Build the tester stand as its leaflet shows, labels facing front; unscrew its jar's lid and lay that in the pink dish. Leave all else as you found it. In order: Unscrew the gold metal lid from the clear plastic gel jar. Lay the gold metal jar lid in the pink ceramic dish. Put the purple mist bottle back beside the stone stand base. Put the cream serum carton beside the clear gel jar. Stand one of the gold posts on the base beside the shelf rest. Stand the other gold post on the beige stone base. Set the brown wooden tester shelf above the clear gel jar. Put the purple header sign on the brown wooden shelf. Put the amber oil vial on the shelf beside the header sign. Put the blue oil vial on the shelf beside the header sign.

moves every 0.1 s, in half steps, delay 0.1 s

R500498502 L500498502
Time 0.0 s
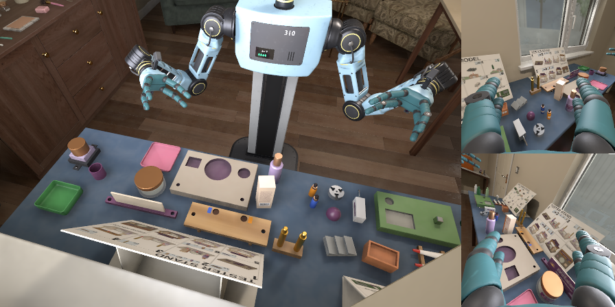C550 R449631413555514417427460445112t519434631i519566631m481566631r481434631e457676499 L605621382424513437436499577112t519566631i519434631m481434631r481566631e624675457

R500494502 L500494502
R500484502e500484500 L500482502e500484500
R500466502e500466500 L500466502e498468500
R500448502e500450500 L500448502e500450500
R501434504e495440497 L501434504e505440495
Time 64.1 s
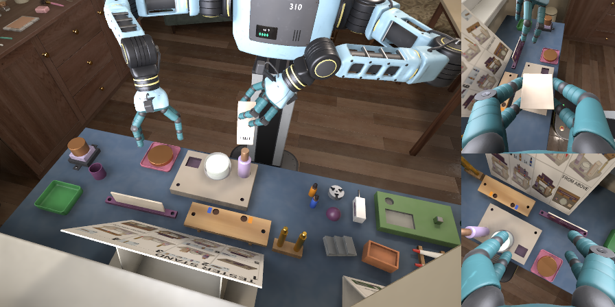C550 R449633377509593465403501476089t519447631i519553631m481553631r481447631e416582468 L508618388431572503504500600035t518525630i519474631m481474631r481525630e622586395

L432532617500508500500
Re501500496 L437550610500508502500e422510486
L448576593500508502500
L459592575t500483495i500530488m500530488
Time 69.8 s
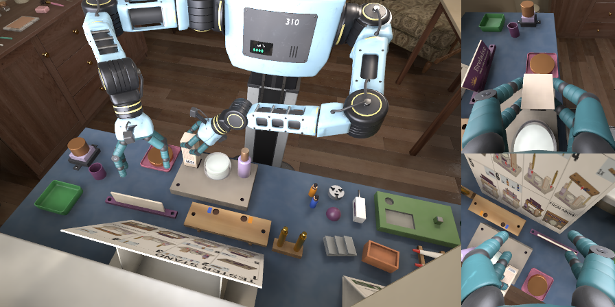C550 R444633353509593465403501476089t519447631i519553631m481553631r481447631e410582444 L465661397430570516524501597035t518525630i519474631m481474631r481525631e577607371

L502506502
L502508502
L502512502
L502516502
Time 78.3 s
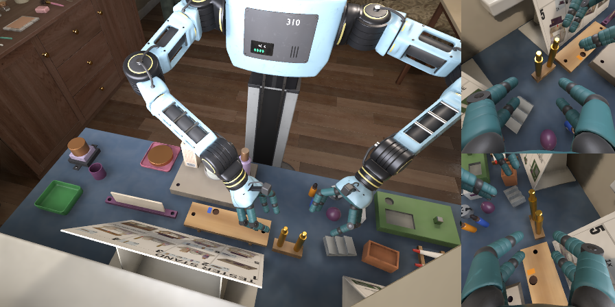C550 R521664331554577467447500415042t519471631i519529631m481529631r481470631e442603405 L561662330446577466447500585060t518538631i519462631m481462631r481538631e646593395

R537532479t500505500i500495500m500494500r500506500
R528526485t500505500i500495500m500494500r500506500
R521518490t500505500i500495500m500494500r500506500
R511510496t500505500i500495500m500494500r500506500
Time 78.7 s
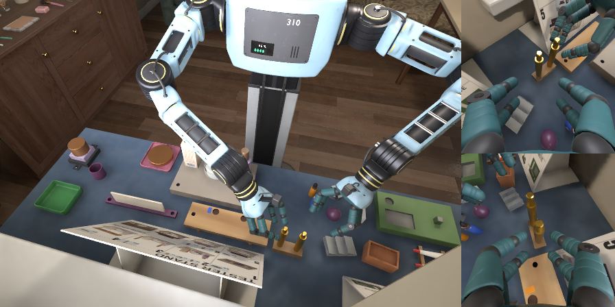C550 R528670327555576466447500415031t519477631i519524631m481523631r481477631e449607402 L561662330446577466447500585060t518538631i519462631m481462631r481538631e646593395

R506504499t500505500i500495500m500494500r500506500
R502502502500500500500t500505500i500495500m500494500r500506500
R500500502t500505500i500495500m500494500r500506500
Rt500505500i500495500m500494500r500506500
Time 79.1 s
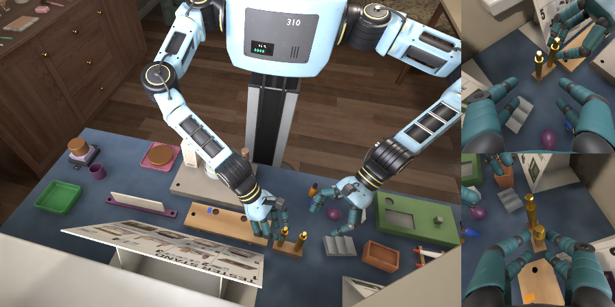C550 R529671326555576465447500415019t519483631i519518631m481516631r481483631e452608402 L561662330446577466447500585060t518538631i519462631m481462631r481538631e646593395

Rt500503500i500498500m500494500r500506500
Rt500500499i500500499m500494500r500506500
Rm500494500r500506500
Rm500495500r500506500
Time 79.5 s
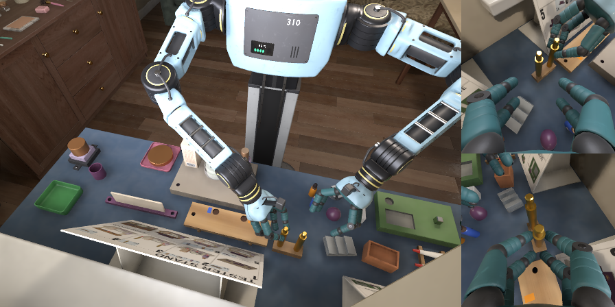C550 R529671326555576466447500415015t519486632i519517632m481509632r481490631e452608402 L561662330446577466447500585060t518538631i519462631m481462631r481538631e646593395

Rt500511496i500483494m500485492r500514492
Rt500522490i500469484m500472480r500528481
Rt500528484i500460473m500463468r500537469
Rm500464470r500536470
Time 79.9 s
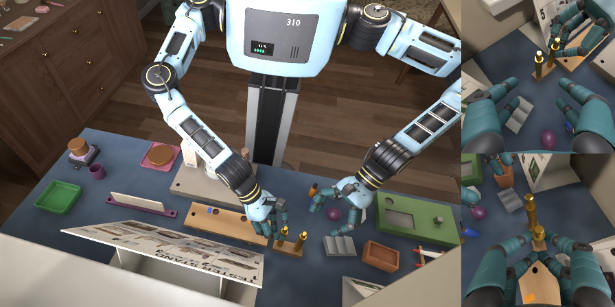C550 R529672326555576466447500415012t519487630i519515630m481505631r481494630e452608402 L561662330446577466447500585060t518538631i519462631m481462631r481538631e646593395

Rm500465471r500535471
Rt500526485
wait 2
R498480502
R497462505
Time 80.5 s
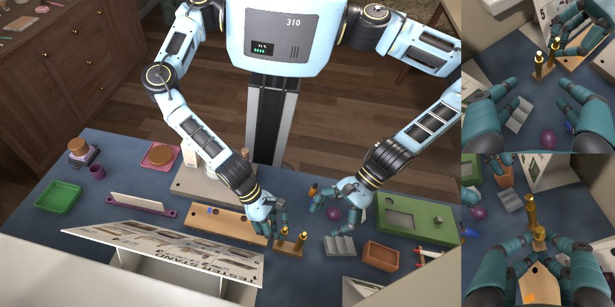C550 R529672326555576466447500415011t519488630i519515630m481504630r481495630e452608402 L561662330446577466447500585060t518538631i519462631m481462631r481538631e646593395

R492442512
R484434523
R471438542
R457448565500500500500
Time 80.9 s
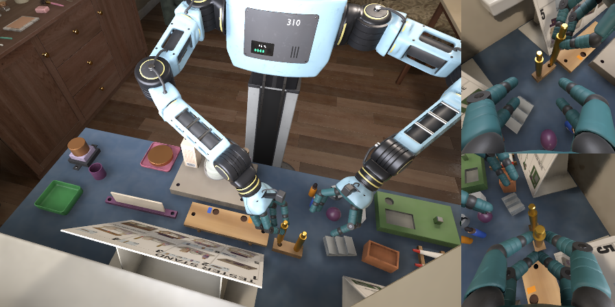C550 R528664328554576465447500415011t519488630i519515630m481504630r481495630e449604402 L561662330446577466447500585060t518538631i519462631m481462631r481538631e646593395

R441462588500502500500
R429470607
R421480619500502500500
R419486623
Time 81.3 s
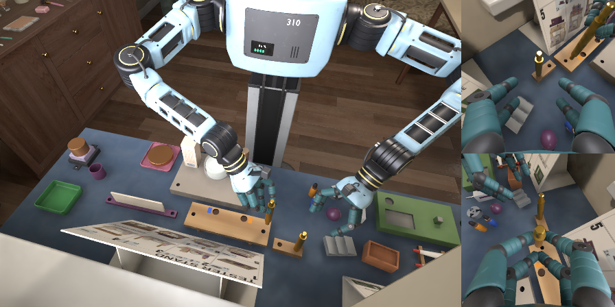C550 R519657340554576464446499416011t519488630i519515630m481504630r481495630e435599409 L561662330446577466447500585060t518538631i519462631m481462631r481538631e646593395

R428496613
R439504597502500502500e438488581
R451516576e457492563
R464528558
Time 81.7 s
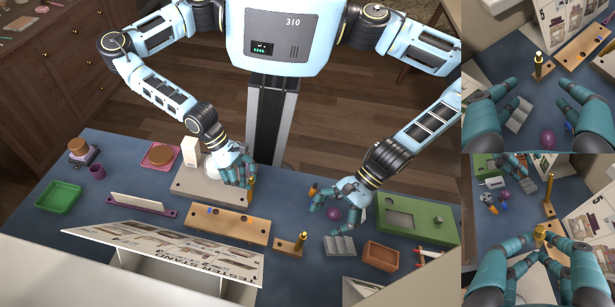C550 R507657357553576463445498417011t519488630i519515630m481504630r481495630e421597423 L561662330446577466447500585060t518538631i519462631m481462631r481538631e646593395

R476540537502500500500
R488544521
R494534511
hold
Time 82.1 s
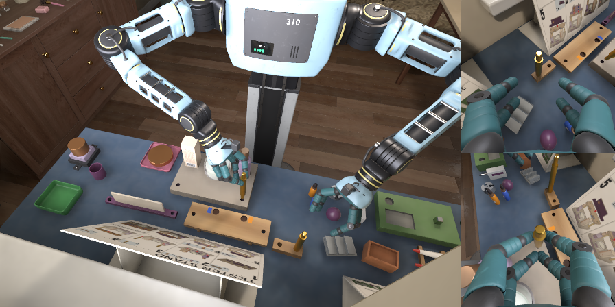C550 R503662362553577464445499417011t519488630i519515630m481504630r481495630e417597429 L561662330446577466447500585060t518538631i519462631m481462631r481538631e646593395

hold
R500500502
hold
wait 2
R500500502
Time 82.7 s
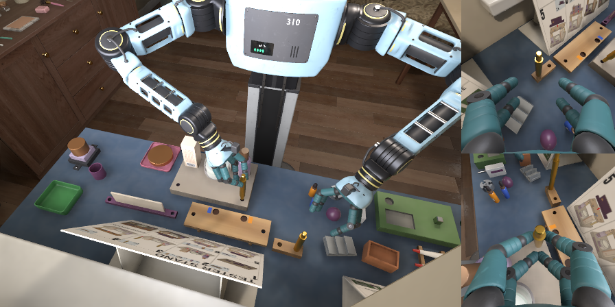C550 R503664362553577464445499417011t519488630i519515630m481504630r481495630e418598429 L561662330446577466447500585060t518538631i519462631m481462631r481538631e646593395

R500502502498500500500
hold
R500504502
R500506502498500500500
R500508502
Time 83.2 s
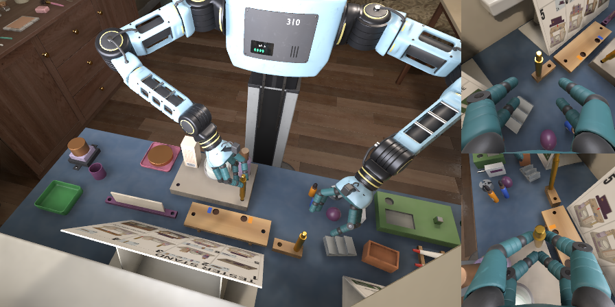C550 R503665362553577464445498417011t519488630i519515630m481504630r481495630e418599429 L561662330446577466447500585060t518538631i519462631m481462631r481538631e646593395

R500508502
R500508502
R500510502
R500512502
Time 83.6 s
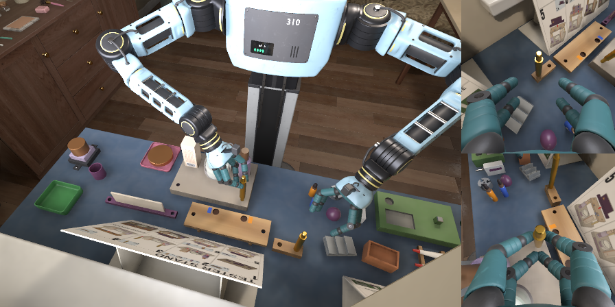C550 R503666362553576463445498417011t519488630i519515630m481504630r481495630e418599428 L561662330446577466447500585060t518538631i519462631m481462631r481538631e646593395

R500512502
R498512502t500525486i500460472
R498512502
R498512502
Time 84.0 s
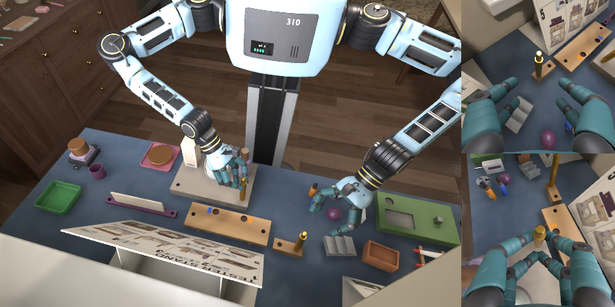C550 R503668362553576463445498417011t519488630i519515630m481504630r481495630e418600428 L561662330446577466447500585060t518538631i519462631m481462631r481538631e646593395

R500512502
R501512504
R501512504
hold
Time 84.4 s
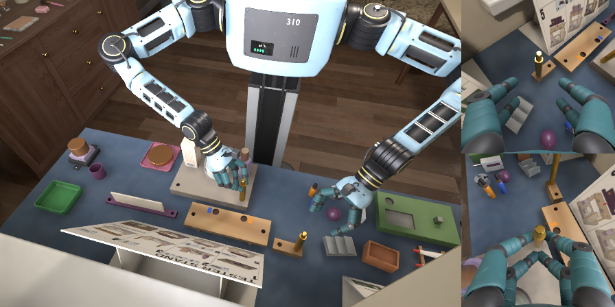C550 R503671362553576463445498417011t519488630i519515630m481504630r481495630e419602428 L561662330446577466447500585060t518538631i519462631m481462631r481538631e646593395

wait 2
Rt500519490i500468481m500472480r500528480
R500500502t500507498i500488496m500489495r500511495
Rt500499500i500501500m500501500r500499500
R498496502t500497500i500503500m500503500r500497500
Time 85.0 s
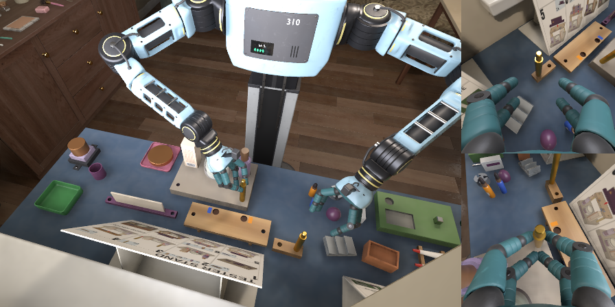C550 R503671362553576463445498417012t519487630i519516631m481505631r481494630e419602428 L561662330446577466447500585060t518538631i519462631m481462631r481538631e646593394

R489488508t500495500i500505500m500505500r500495500
R479478516t500487500i500512500m500517500r500484500
R463464529t500488501i500510500
R452454538t500494501i500504500m500513500r500488500
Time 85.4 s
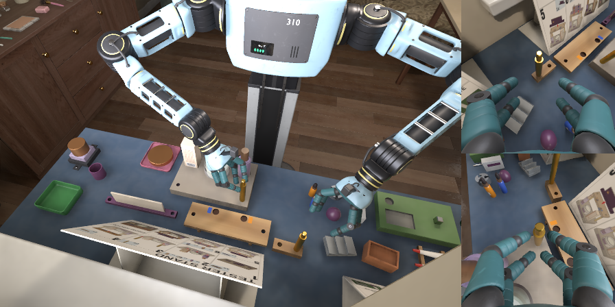C550 R502669363553576463445498417029t519478630i519524631m481515631r481485631e418601429 L561662330446577466447500585060t518538631i519462631m481462631r481538631e646593394

R450454538i500499500r500494500
R457460532m500503500
R473474521
Rr500499500
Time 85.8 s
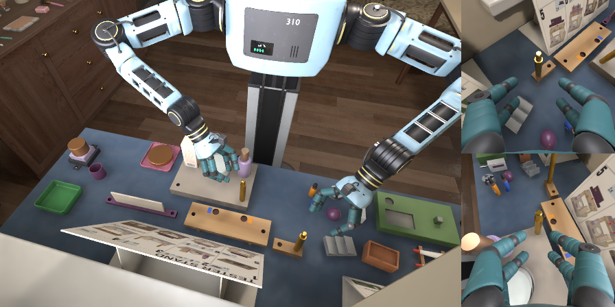C550 R494662369553576463445498417033t519475631i519525631m481524631r481476631e412596440 L560662330446577466447500585060t518538631i519462631m481462631r481538631e646593394

R495494505
hold
hold
hold
R500480500500500502500t500488500i500512500m500512500r500488500 L494498501500502500500t500497500i500504500m500504500r500496500
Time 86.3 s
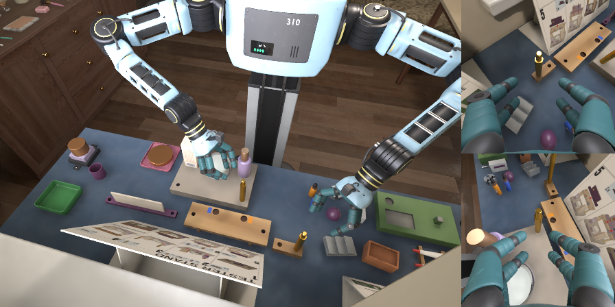C550 R493661369553576463445498417033t519475631i519525631m481524631r481476631e412595440 L561662330446577466447500585060t518538631i519462631m481462631r481538631e646593394

R501458496503498504500t500476500i500524500m500524500r500476500 L490498500t500491500i500514499m500514499r500486499
R502422491503496507500t500476500i500525500m500525500r500475500e500466488 L487498498t500497500i500505500m500505500r500495500
R503394483506494509500e502454479 Lt500489498i500516497m500516497r500484497
R503376473509492515500 Lt500501500i500497500m500497500r500504500
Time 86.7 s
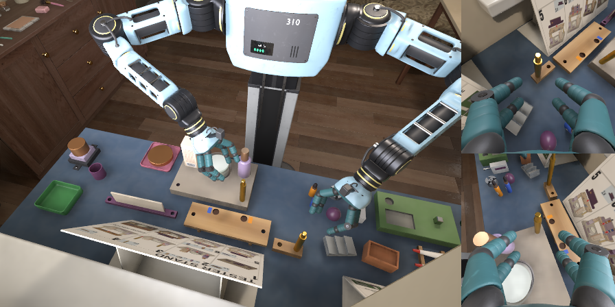C550 R493656368552578464445498416071t519455632i519543632m481542632r481458632e412594440 L559662330445577467448500585047t518533631i519470631m481470631r481530631e645593394

R503372463514488520500 Lt500502501r500505501
R505390450519484527500i500501500 Li500492501
R507416442520480533500 L500498502m500496501
R508450433521478537500
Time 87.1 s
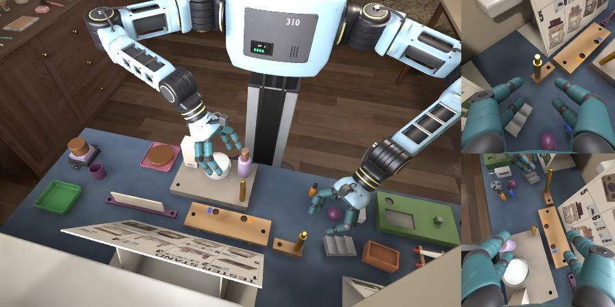C550 R493638363546584471450498413085t519449631i519551631m481550631r481449631e414585433 L559661329445577467448500585049t518533631i519468631m481468630r481532631e645593393

R509476431522478539500
R509508431520478541500
R508538433518478541500
R505576440515482536500
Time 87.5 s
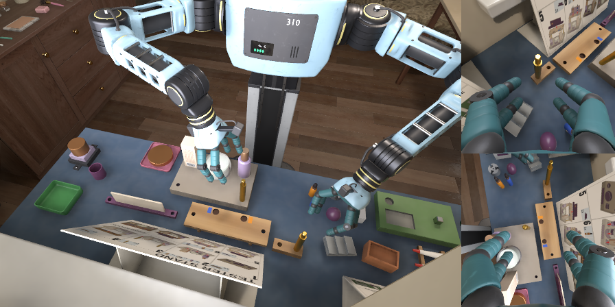C550 R494633353530594487462499408085t519449631i519551631m481550631r481449631e425580416 L559661329445577467448500585051t518534631i519467631m481467631r481534631e645593393

R505608450512484530500
R501630463508488523500e566542449
R499640476503492518500
R499642484501494514500
